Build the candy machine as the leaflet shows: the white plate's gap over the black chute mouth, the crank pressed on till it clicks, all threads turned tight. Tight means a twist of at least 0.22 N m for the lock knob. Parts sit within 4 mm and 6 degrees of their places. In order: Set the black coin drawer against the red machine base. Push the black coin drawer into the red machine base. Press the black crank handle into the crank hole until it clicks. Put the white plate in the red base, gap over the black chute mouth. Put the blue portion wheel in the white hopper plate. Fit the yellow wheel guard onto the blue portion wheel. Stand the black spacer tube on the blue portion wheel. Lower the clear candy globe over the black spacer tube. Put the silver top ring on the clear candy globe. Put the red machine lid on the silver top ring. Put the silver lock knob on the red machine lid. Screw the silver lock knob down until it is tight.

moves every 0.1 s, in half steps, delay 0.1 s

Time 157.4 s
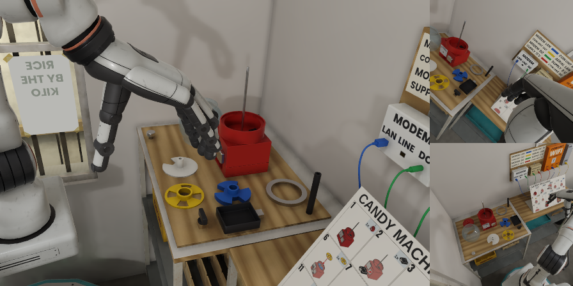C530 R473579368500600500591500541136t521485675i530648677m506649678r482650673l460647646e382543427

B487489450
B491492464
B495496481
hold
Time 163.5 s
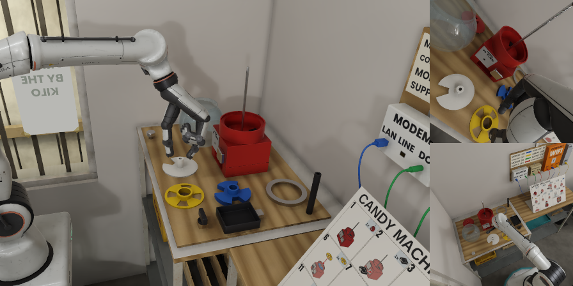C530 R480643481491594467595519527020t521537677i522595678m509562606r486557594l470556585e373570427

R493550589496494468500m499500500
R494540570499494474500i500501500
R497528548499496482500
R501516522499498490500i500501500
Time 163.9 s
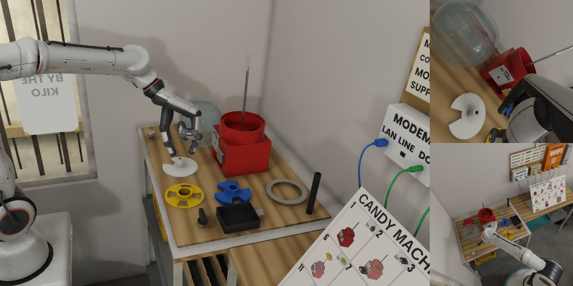C530 R480651497510593464595502530020t521537677i522595678m508562606r486557594l470556585e375570429

R500506506i500501500
hold
R500498496
R500498496502500500500
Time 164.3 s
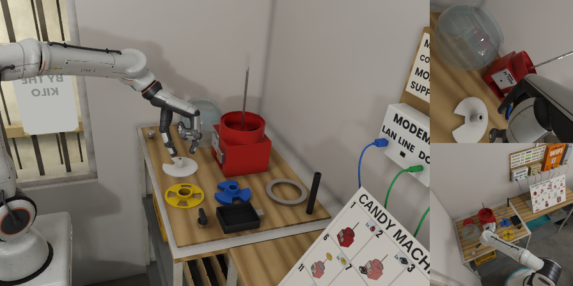C530 R480652498511593464595500530021t521537677i523595678m508562606r486557594l470556585e376570429

hold
R500502500i501500500m499499499
R497514510
R491524520
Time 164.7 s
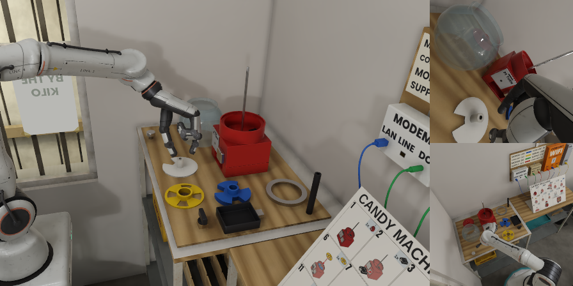C530 R480653499511593465595500530020t521537677i524595678m507562605r486557594l470556585e376570430

R487530525m499500500
R489530523
R493530514i500501500
R496528508m499500500
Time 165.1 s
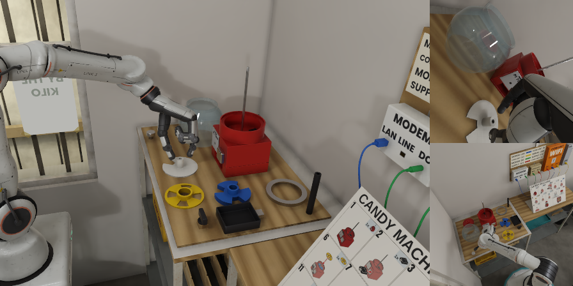C530 R478660504512593464595500530020t521537677i524595678m507562605r486557594l470556585e378570433

R498526502i500501500
R500520498i501500500
Rm499500500
Ri499500500
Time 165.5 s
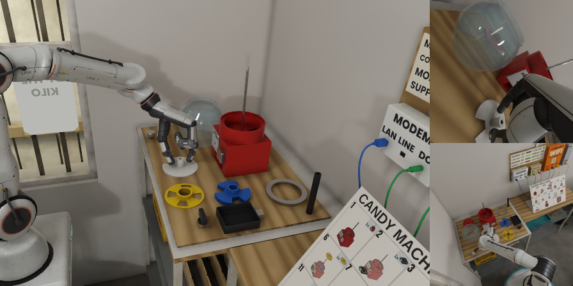C530 R478665504511593464595500530020t521537677i525595678m506562605r486557594l470556585e379570434

R498498498i499500500
hold
Rm499500500
hold
Ri500501500
R500498496m499500500
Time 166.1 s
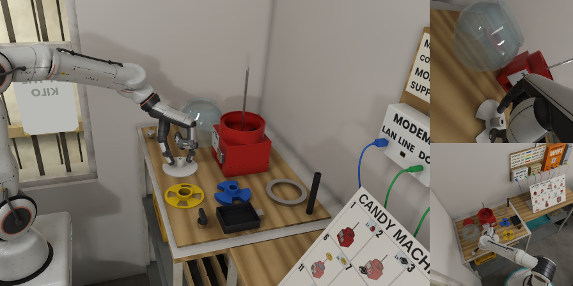C530 R477665504511593464595500530020t521537677i525595678m505562605r486557594l470556585e379570434

Ri501500500m498500500
R500498498
hold
R500498498t500503500i500502500
Rt500509500i500496500
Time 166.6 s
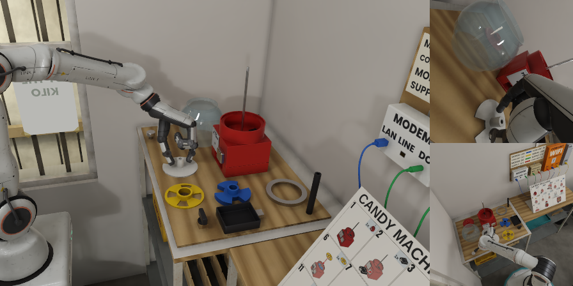C530 R477664504511593464595500530020t521537677i527596678m504562605r486557594l470556585e379570434

Rt500513500i500492500
R502498498t500513500i500491500m499500500
Rt500505500i501490500
Rt500504500i501490500m499501501
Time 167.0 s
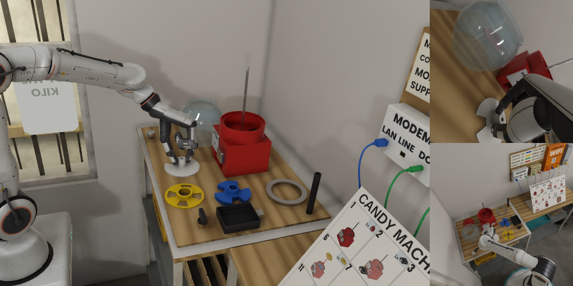C530 R478664504511593464595500530003t521550677i528589679m503561605r486557594l470556585e379570434

Rt500505498i499497498m500501500r500500499l501500499
Rt501511496i498495496m502500496r500500496l501500496
Rt502515495i498492496m503499495
Ri498489496m503499495r500500496l501501496
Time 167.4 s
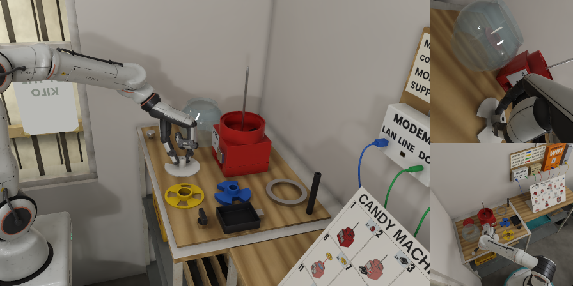C530 R478664504511593464595500530000t521556675i528584677m505561602r486557591l470556582e379570434

R498488498t501506498i498494498m502500495r500500496l501501496
R498476500t500502499i498497499m502500496r500500496
R495474510t499491503i497506503m501501507r500500505l500499505
R493484514i498505503
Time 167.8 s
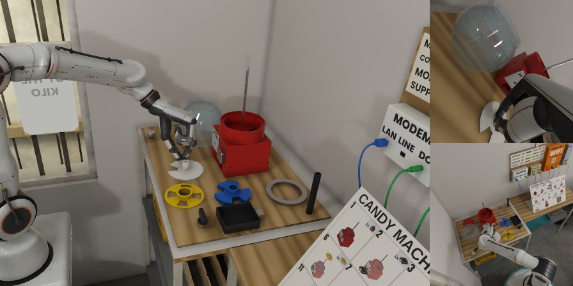C530 R477661505512593465595500530000t522560674i525581676m508561598r486557588l470556579e379570434

Ri499503502
Ri499497500
Ri499500500
R494490494t500498500i499502500
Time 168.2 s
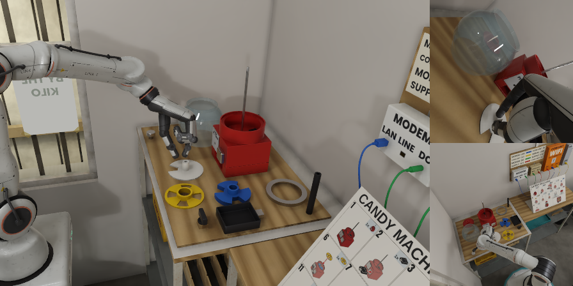C530 R477660506511593464595500530000t521553676i523582678m508562606r486557594l470556584e379570434

R483480489t500491500i499508500
R491474478t500486500i499511500
R510476465t500487500i499511500
R530480456
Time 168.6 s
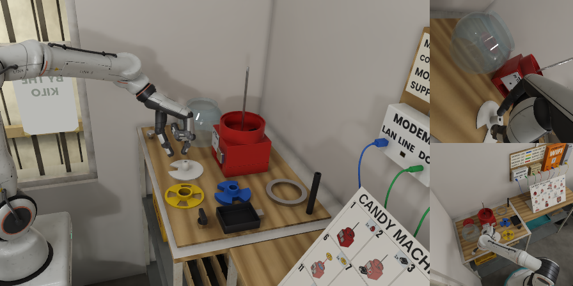C530 R476656502512593465595499530015t521541676i523592678m508562606r486557594l470556584e376570430

R542484454
R538486460
R526490471i500501500
R515494483
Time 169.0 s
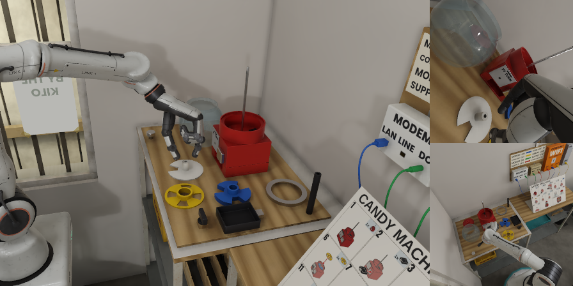C530 R484653494511593465595500530020t521538676i523595678m508562606r486557594l470556584e375570429

R506498492m499499500
Ri500501500
hold
Ri500501500m499500499
R496506506
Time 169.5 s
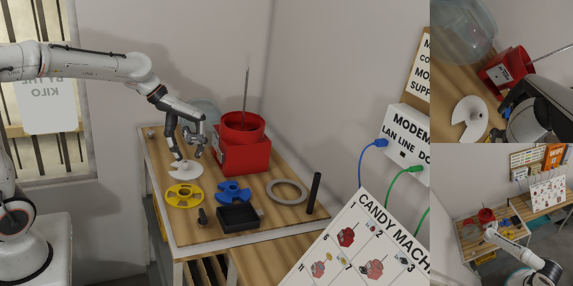C530 R484653493511593465595500530020t521537676i523595678m507562606r486557594l470556584e375570429

R495514518i501500500m499500499
R493522524m499500500
R491526524i501501500
R493530518i501501500m499500500
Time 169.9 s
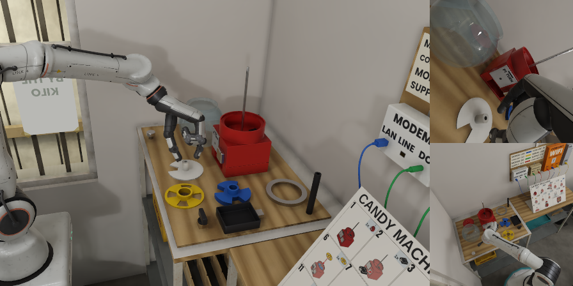C530 R483657497511593464595500530020t521537676i525595678m506562605r486557594l470556584e378570432

R497528512m499500500
R498526504
R498522500m499500500
R498514498
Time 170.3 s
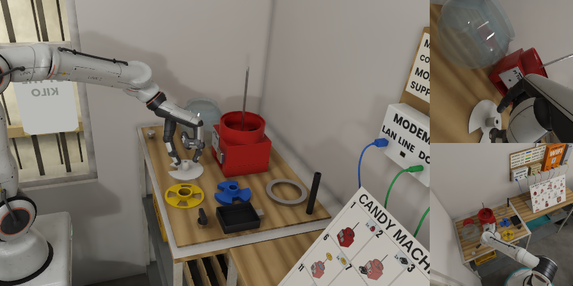C530 R482663499511593464595500530020t521537676i526596678m505562606r486557594l470556584e379570434

hold
R500500498i501500500m499500500
hold
Ri499503500
Rt500506500i498498500
Rt500511500i499493500
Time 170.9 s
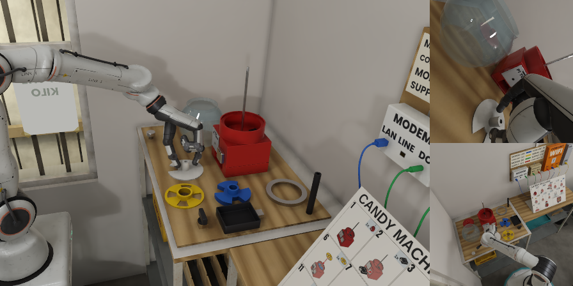C530 R483664499511593464595500530021t521538676i527597678m504562605r486557594l470556584e379570434

Rt500511500
Rt500510500i500491500
Rt500503500i501491500m499501501
Rt500502500i501491500
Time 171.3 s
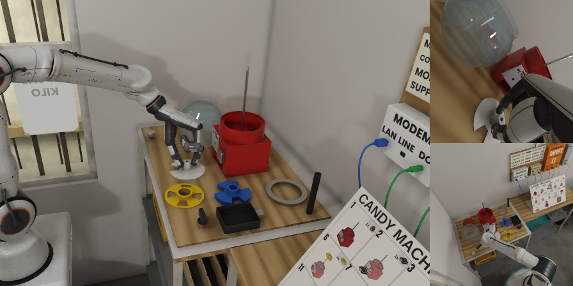C530 R482664499511593464595500530004t521550676i527590679m504561605r486557594l470556584e379570434

Ri499498498m500501500
Rt501509497i498495497m502500497r500501497l500500497
Rt502515495i499490496m502499495r500500496l501500496
Rt502515495i499489496m502499495r500500496
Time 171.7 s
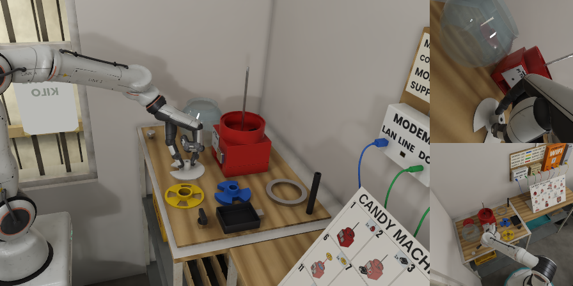C530 R482664499511593464595500530003t521550676i527587678m505562604r486557592l470556583e379570434

Rt502513496i499488496m502500495r500500496l501501496
Ri499487496m502500496r500500496
Rm501500496r500500496l501501497
Rm501500496r499501496l500501497
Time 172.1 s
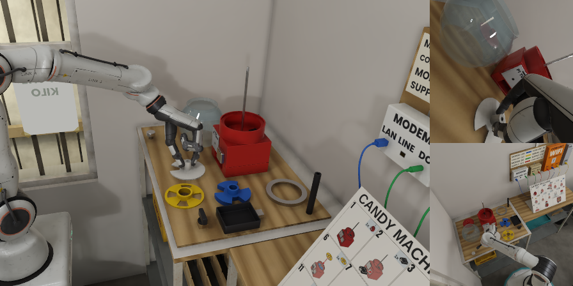C530 R482664499511593464595500530002t520551676i525587678m508562597r486557587l470557578e379570434

Ri500487496m501500496r499501496l500501497
R496488500m501500496r499501496l500501497
R494474506i500487496m501501496r500501497l500501497
R485472519
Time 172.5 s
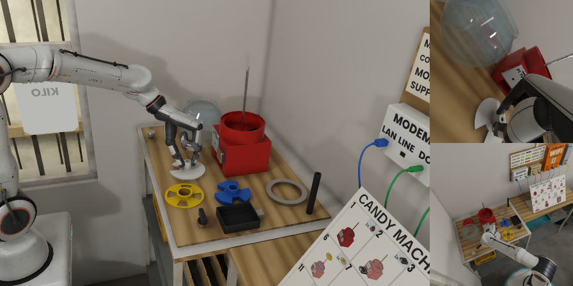C530 R482663500511593464595500530002t520551676i523587677m509562592r486558582l469558574e379570433

R476482533m500502498r500502498l500501498
R472498538
R476508533t501513496m500501499r499502499
R483516523
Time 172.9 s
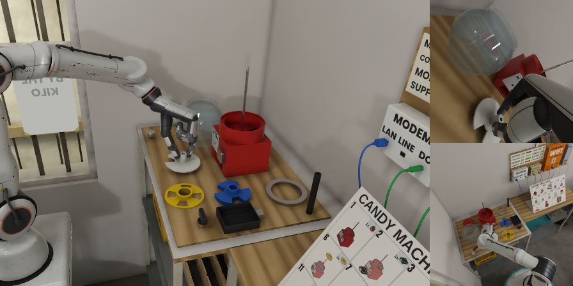C530 R477660507512593464595499530003t521551676i522587677m509564590r486560580l469559572e380570435

R491522511t500513496r500501499
R496518500
hold
hold
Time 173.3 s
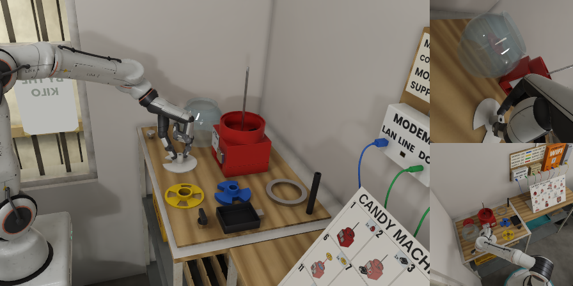C530 R475663509512593464595499530003t520551676i522587677m509564589r486561579l469559572e381570437

Rt500508498i501491498
Rt500502500i500498500
Rt500499500i500501500
Rt500499500i500501500
Rt500498500i500502500
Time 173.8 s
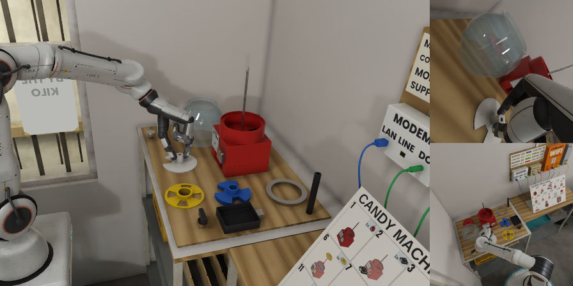C530 R475664509512593464595500530006t519550676i522589678m509564589r486561579l469559572e381571437

Rt501498500i500502500
Rt501490500i500507500m500500503r500499502l500499502
Rt502489500m500501506r500495505l501497507
Rm500499506r500497509l501498505
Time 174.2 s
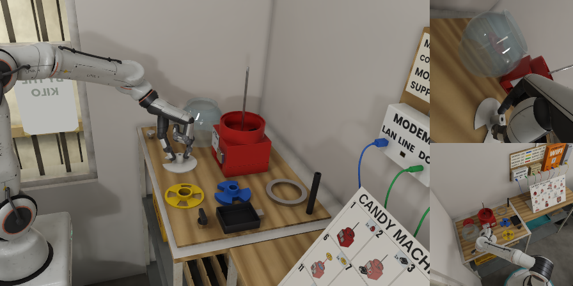C530 R475664509511593464595500530017t520542676i522596678m509564592r486559582l469558574e381571437

Ri499500500m499498510r500499505l501497505
Rr500500503l501499506
Ri500499500m500501505r500500503
Ri500499500m500500503l500501504
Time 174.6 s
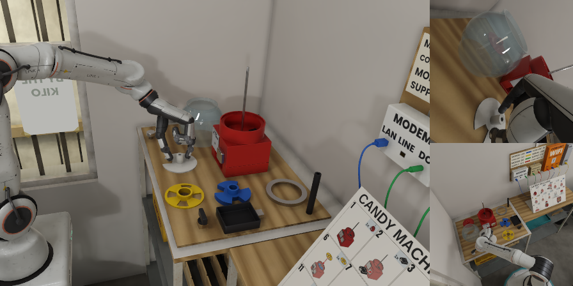C530 R475664509511593464595500530020t521538676i521597678m509562601r486557588l470555582e381571437

Rm500500503r500500503l500500502
Rr500500503
R500494498t500496501i500502500m500500503r500500503l501500501
R500478498m500500502
R504460492502500500500t500497500
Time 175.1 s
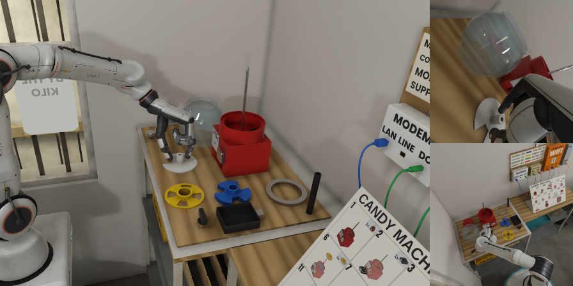C530 R475663509511593464595500530022t521536677i522598678m509562605r486557593l470555584e380570436

R513452479504498500500
R526454463508496502500
R537466446512496501500
R548476431514494501500
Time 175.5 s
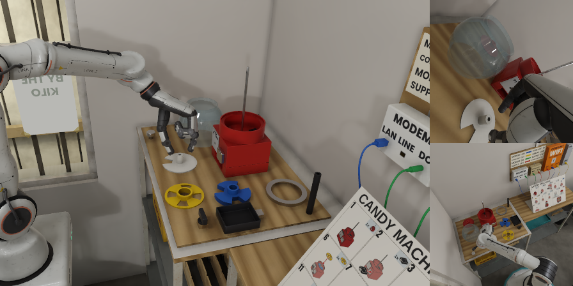C530 R479654504512594469595499532025t521534676i522599678m509562605r486557593l470556585e376570430

R556480421516492501500r500500501
R560476415518494501500
R560478415518494501500
R562484415518494503500
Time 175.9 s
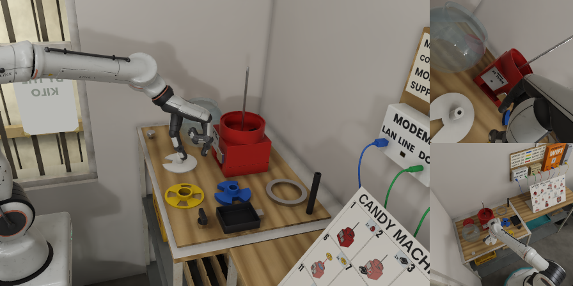C530 R492650488511598481593497537025t521534676i522599678m509562605r486557594l470556585e371570426

R566486416518496505500
R568490416518498505500
R570496416518500507500
R570502418518502509500
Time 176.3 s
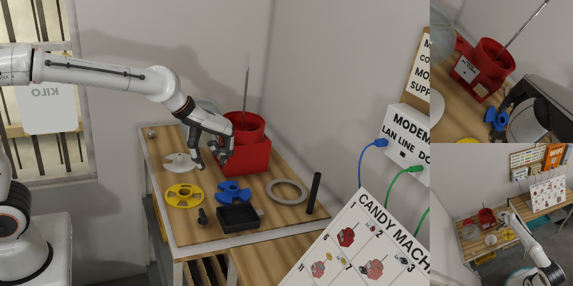C530 R506648471506600496592496539025t521534676i522599678m509562605r486557594l470556585e376570429

R570508422517504511500
R572512422515506513500
R574516424515508515500
R572518426517508517500
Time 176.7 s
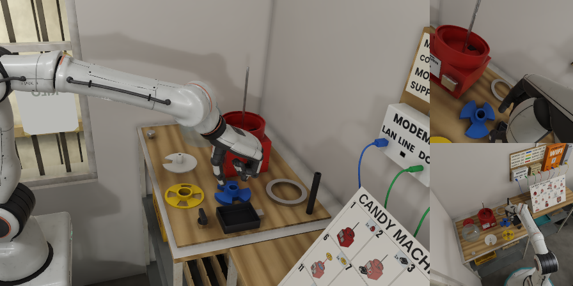C530 R521650454496600509593501536025t521534676i522599678m509562605r486557594l470556585e395572428

R568520430515508517500
R559520439513508515500
R544514456509508510500
R526508471504506506500
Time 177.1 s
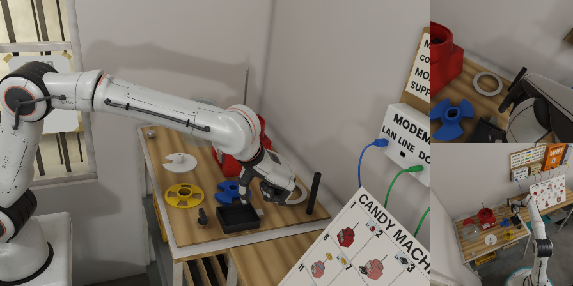C530 R535654441483597520595510531025t521534676i522599678m509562606r486557594l470556585e414579423

R509500489
hold
R498498502500500498500
R498498500
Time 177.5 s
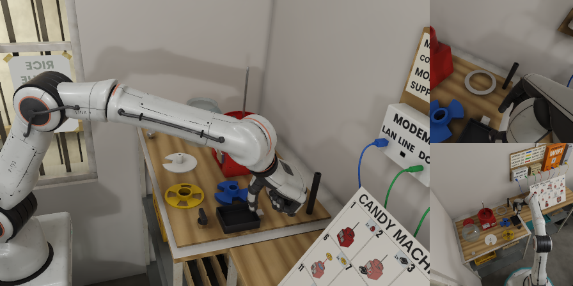C530 R538655438482596522595511530025t521534676i522599678m509562606r486557594l470556585e416581423

hold
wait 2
R498498502
R496498502
hold
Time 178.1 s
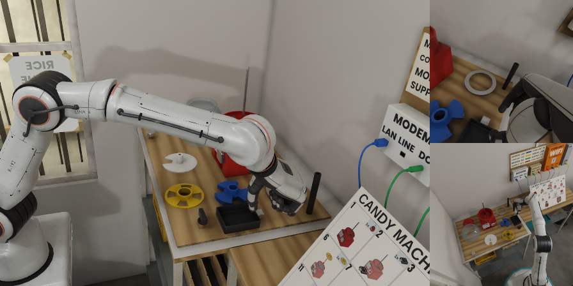C530 R538655439482596522595511530025t521534676i522599678m509562606r486557594l470556585e416580423

hold
R495508510
R491516522
R489524529
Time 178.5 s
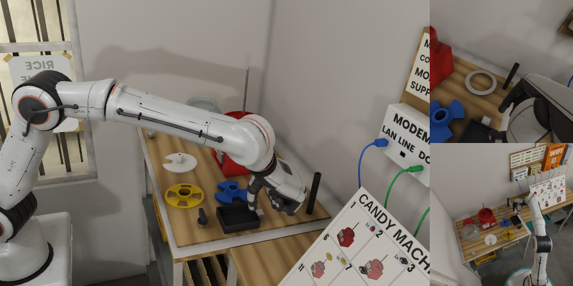C530 R537656440482596522595511530025t521534676i522599678m509562606r486557594l470556585e415580424

R491524526
R493526520
R495526510
R496524504
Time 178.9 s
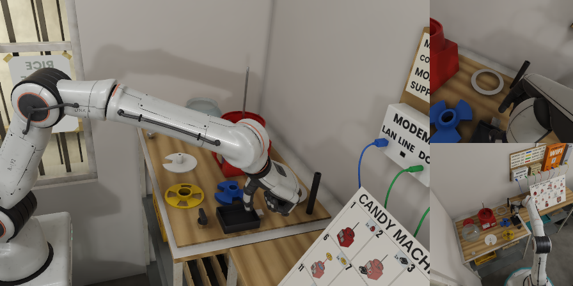C530 R536662445482596522595511530025t521534676i522599678m509562606r486557594l470556585e415580425

R496522500
R498512500
hold
R498498500
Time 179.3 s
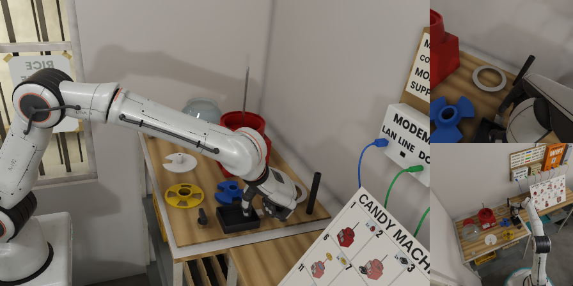C530 R536666446482596522595511530025t521534676i522599678m509562606r486557594l470556585e415580425

hold
Rt500502500i499497500
Rt501508500i500492500
Rt500511500i500488500
Rt500510500i501487500
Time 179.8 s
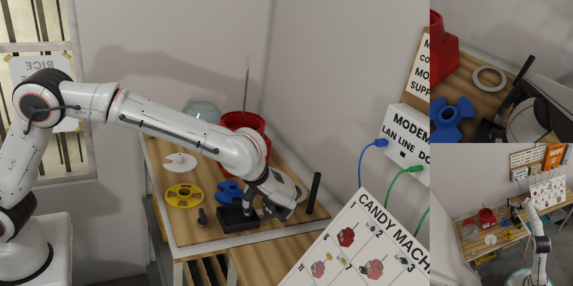C530 R535666446482596522595511530014t522541676i522592678m509562605r486557594l470556585e415580425

Rt500510500i501494500
Rt500499500i500498499
Rt501504498i501492497m500500498r500500498l500500499
Rt501510496i502485495m500499495r500500496l500500496
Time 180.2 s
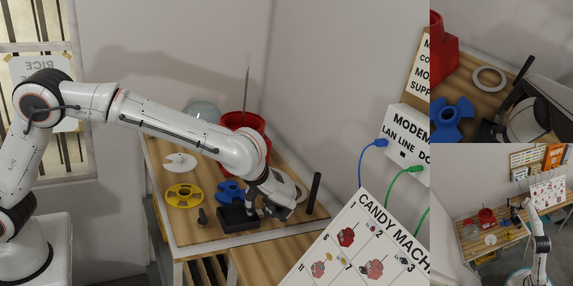C530 R536666446482596522595511530010t521543677i522587678m509562605r486557594l470556584e415580425

Rt502517495i503483495r500500496l501500496
Ri502485495m500500495r500500496l501501496
Ri502485495m500500495r500500496l501501496
Rr499500496
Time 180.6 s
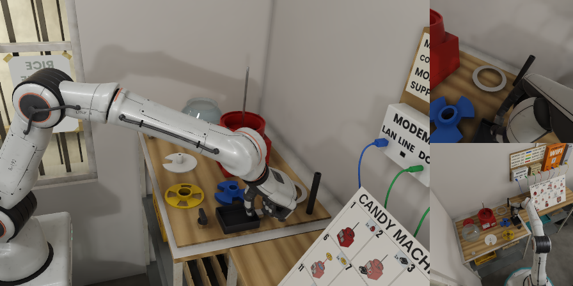C530 R535666446483596522595511530008t522544676i522585678m509562599r486557588l470557579e415580425

Rt502517495m500500496r499501496l500501497
R498494500m500500496r500501496l500501497
R498478500
R498458500500502500500m500500496r500501496l500501497
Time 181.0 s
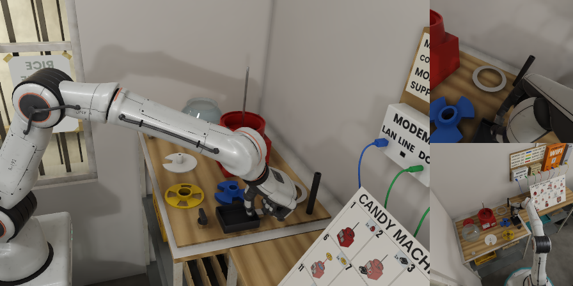C530 R535664446482596522595511530008t522544676i522585678m509562594r486557583l470558575e415580425

R498448498500508500500
R496448498500516500500m500501496r499502498l500501498
R492466496500524500500
R490486497500530500500
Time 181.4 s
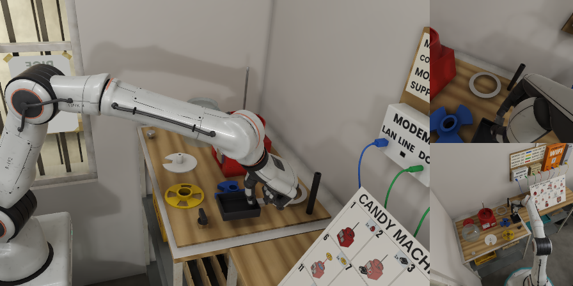C530 R535655445485596524598510518008t522544676i522585678m509563590r486559580l469559573e410577426

R490498499500534500500m500501499r500502499
R490496499498536500500
R488496497498538500500
R488496497498538500500
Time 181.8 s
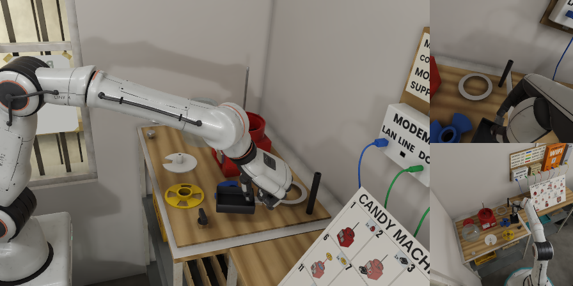C530 R533655445492596527599511491009t522544676i522585678m510564589r486561580l469559573e402574428

R490496497500538500500
R490496499500536500500
R490496499498536500500
R488496499498538500500
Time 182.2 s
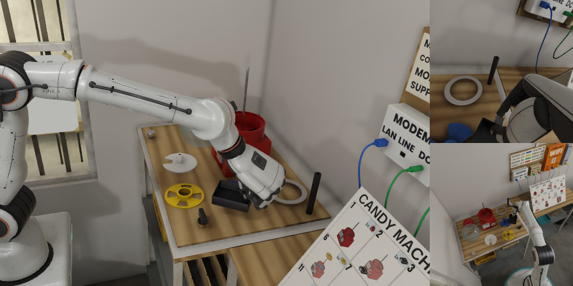C530 R532654444500596529592511463009t522544676i522585678m510564589r486561580l469559573e397573429

R490496497498538500500
R490498499498536502500
R490498499500538502500
R490498499500538500500
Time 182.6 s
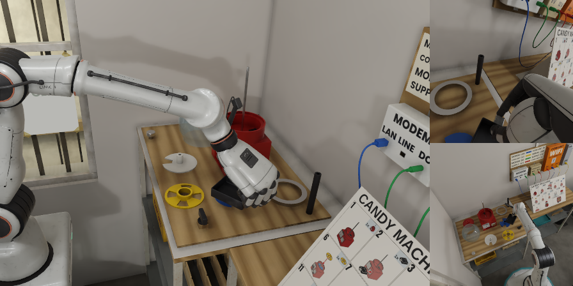C530 R530654444508596527578511439009t522544676i522585678m510564589r486561580l469559573e394572431

R490498499498538500500
R490498499498538502500
R490500499500536502500
R490500499500536502500
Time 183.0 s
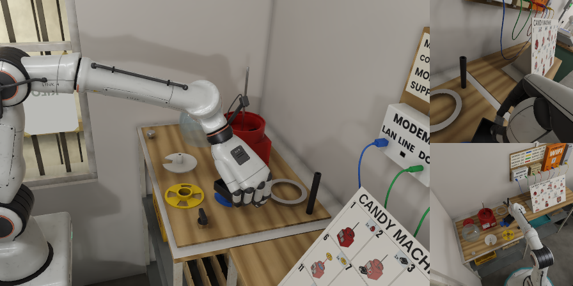C530 R529654444516596524558510419009t522544676i522585678m510564589r486561580l469559573e395572432

R490498499500538502500
R490498501500538502500
R490500501500538502500
R490500501500538502500
